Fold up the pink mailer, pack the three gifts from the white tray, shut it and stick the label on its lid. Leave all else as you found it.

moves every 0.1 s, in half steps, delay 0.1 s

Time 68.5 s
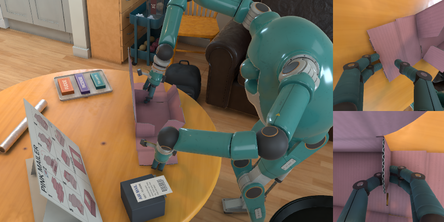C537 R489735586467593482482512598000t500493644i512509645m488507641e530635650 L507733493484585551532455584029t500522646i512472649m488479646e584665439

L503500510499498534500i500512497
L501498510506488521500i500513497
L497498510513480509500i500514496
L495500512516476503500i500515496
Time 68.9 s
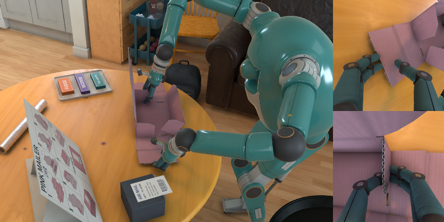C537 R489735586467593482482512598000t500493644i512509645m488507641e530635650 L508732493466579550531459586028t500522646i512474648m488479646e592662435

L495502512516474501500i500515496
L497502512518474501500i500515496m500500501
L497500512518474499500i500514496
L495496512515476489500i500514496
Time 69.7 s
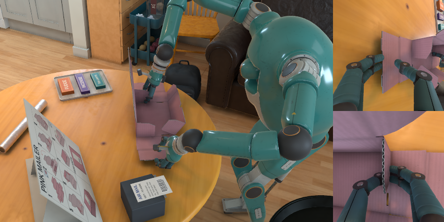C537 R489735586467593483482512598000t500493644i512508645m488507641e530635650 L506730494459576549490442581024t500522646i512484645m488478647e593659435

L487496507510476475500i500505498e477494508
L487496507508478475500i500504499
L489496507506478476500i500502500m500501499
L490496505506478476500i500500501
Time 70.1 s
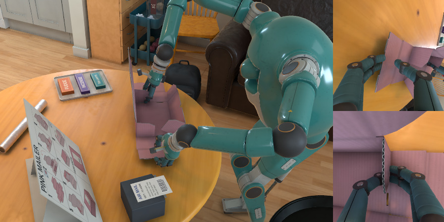C537 R489735586467593482482512598000t500493644i512508645m488507641e530635650 L505729494464581547465442573023t500522646i512486644m488477647e590658436

L489494507506478478500i500498502
L489490511504478480500i500497502m500503499
L491486515501482486500i500495502m500505499
L492486523500500496500i500494502m500506498
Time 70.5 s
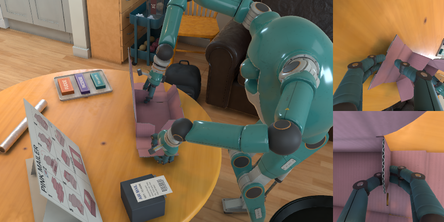C537 R489735586467593483482512598000t500493644i512509645m488507641e530635650 L504726495468584544447446565025t500522646i512483646m488477647e586657437

L496490528500516506500i500495501m500505498
L496496524499520512500
L499502518499518514500m500503499
L499504516499518514500m500503500
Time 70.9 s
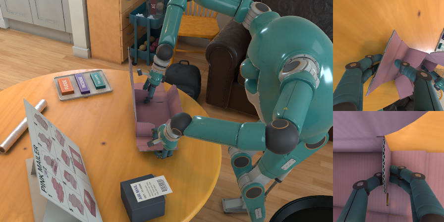C537 R489735586467593482482512598000t500493644i512509645m488507641e530635650 L504725500468582547460443572026t500522646i512479647m488479646e586658438

L497506514499516512500
L497506510500510506500
hold
Lm500502500
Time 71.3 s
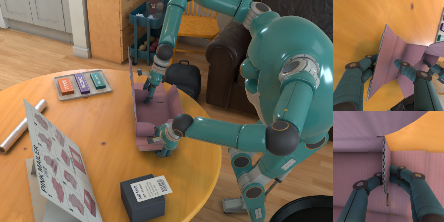C537 R489735586467593482482512598000t500493644i512509645m488507641e530635650 L504725502467580549470441575026t500522646i512479647m488479647e586659438

hold
L496502500500502500500t500495500i500504500m500501500
L496504502498514502500t500494500i500505500m500501500
L496504504496524502500t500494500i500505500m500501500
L498506504496528502500t500494500i500501500
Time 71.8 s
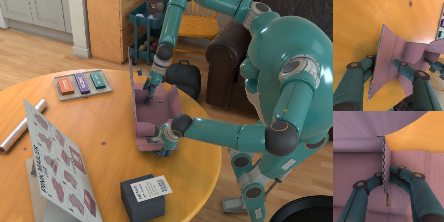C537 R489735586467593482482512598000t500493644i512509645m488507641e530635650 L504725502471581551478442578020t500517646i512481647m488479647e585660438

L498504504496530504500t500494500
L498506504496530504500t500494500m500499500
L498506506496528504500t500494500i500501499
L495506508496518504500t500494500
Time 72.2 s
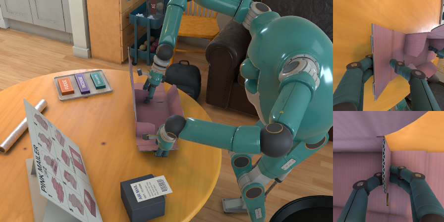C537 R489735586467593482482512598000t500493644i512509645m488507641e530635650 L505726503480582554498444583013t500509646i512479647m488479647e582662440

L495504508496506504500t500497498i500505498m500504499
L496504506t500491494i500512496m500510497
L496502504498500500500t500484489i500519493m500517494
L496500504498500498500t500481488i500521492m500518493
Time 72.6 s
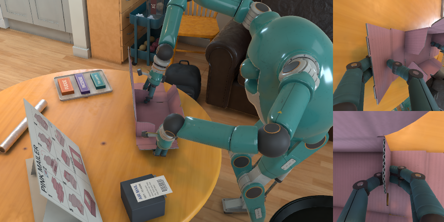C537 R489735586467593482482512598000t500493644i512509645m488507641e530635650 L505726504480582553501446584000t500502642i512484645m488487644e581662440

L496500502496498498500m500513495
L496500500
L496498500498500500500i500519493
L496494502498500500500m500513495
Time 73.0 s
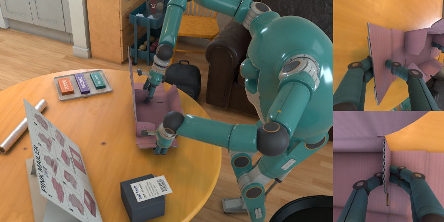C537 R489735586467593482482512598000t500493644i512509645m488507641e530635650 L505725504480584551500448585000t500501641i512485645m488488644e581662440

L496488506496500500500
L495478514492500501500
L494470524486498503500
L493464538480496504500e471470516
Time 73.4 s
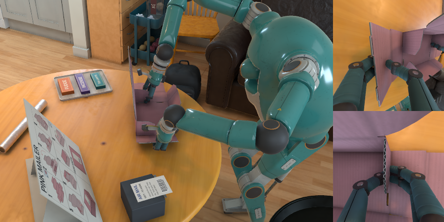C537 R489735586467593482482512598000t500493644i512509645m488507641e530635651 L505720507478586545500453589000t500501642i512486646m488488644e579659441

L492464548476496504500
L492468556471494506500t500483490
L491472560469492510500
L491478564469492512500
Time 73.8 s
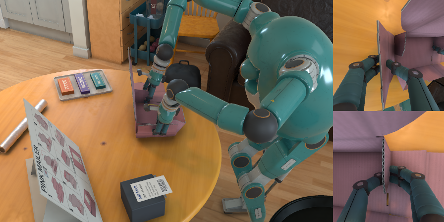C537 R489735586467593483482512598000t500493644i512509645m488507641e530635650 L504713517472593525497473596000t500502642i512486646m488489644e569654447

L489486561473492510500
L491496539483496507500
L495502516
hold
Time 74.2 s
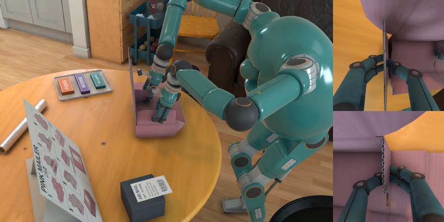C537 R489735586467593482482512598000t500493644i512509645m488507641e530635650 L503710525466593512495486599000t500502642i512487646m488488644e561653455

Lt500484490i500515493m500510496
L496504506500498500500t500490494i500510496m500506498
L492500523494496502500t500496499i500503499m500502500
L491496543488496503500t500501500i500499500m500500501
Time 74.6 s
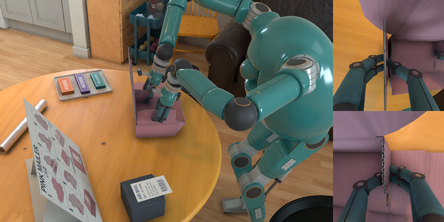C537 R489735586467593483482512598000t500493644i512509645m488507641e530635650 L503710527466594510494488599000t500502643i512486646m488487644e559653457

L490490547488496501500t500502500i500498500m500499500
L493478538494492498500t500503499i500497499m500498499
L504452500505470490500t500504500i500496500m500498499e493468514
L519432455513442481500t500518502i500487500m500489500
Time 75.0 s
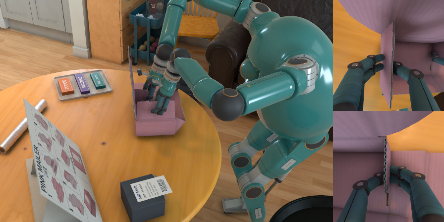C537 R489735586467593482482512598000t500493644i512509645m488507641e530635651 L503704533468595502482492598007t500506643i512483646m488482645e553649464

L541448407524428476500t500527503i500480501m500477501
L560484372532424476500t500529502i500479501m500469500
L569516357540420479500i500488500
L571540361544420481500m500493500e662484400
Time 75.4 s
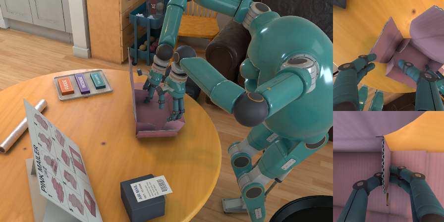C537 R489735586467593482482512598000t500493644i512509645m488507641e530635650 L516698508481598511430479568061t500536646i512462647m488454646e574645445

L561566386545422489500m500505501e660478428
L546586423542426497500t500502500m500509501e627476460
L528594478536432503500
L511584535530440506500m500504500
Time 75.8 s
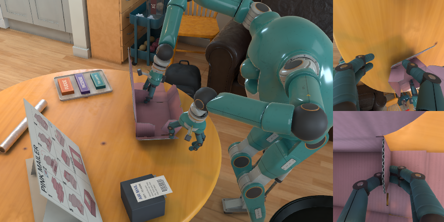C537 R489735586467593483482512598000t500493644i512509645m488507641e530635650 L527715492472592529406468511063t500540646i512461647m488459647e601641434

L502548582519454508500
L496508610512464507500
L491484614504474502500
L490476608496484496500
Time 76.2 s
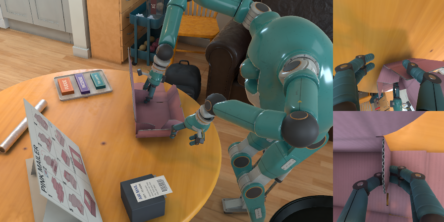C537 R489735586467593483482512598000t500493644i512508645m488507641e530635650 L527719513460587528408464482062t500540646i512461647m488461647e590651436

L491474594487492489500e386532553
L494476580481500487500
L497486568477502492500
L498500556476500500500t500499499
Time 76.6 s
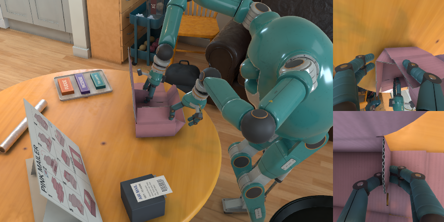C537 R489735586467593482482512598000t500493644i512509645m488507641e530635650 L526714531466593515407468483063t500541646i512461647m488461647e566656450

L496516548477498512500
L493528544480498525500
L478526530484500527500
L461520511486500521500t500498500e475512534
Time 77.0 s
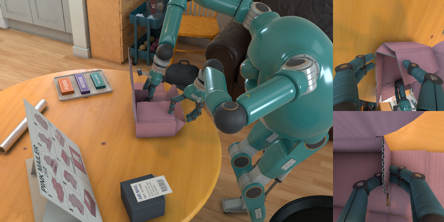C537 R489735586467593482482512598000t500493644i512509645m488507641e530635650 L525717538452588500413452487063t500541645i512461646m488461647e553662464

L450512502489500507500t500498501
L448510500490502493500
L456516503496502474500
L467522510501502458500
